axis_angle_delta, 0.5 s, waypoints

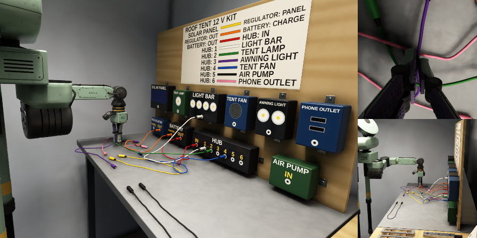R 575 384 39, 0 0 -100, 20 -98 0, 3. Base. Camera 172 -711 350, 58 80 -16, 81 -58 5

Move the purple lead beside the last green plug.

position: -0.4 0.2 0.1; rotation: 0.15 0.75 -0.65 0.2; gripper: 0.0
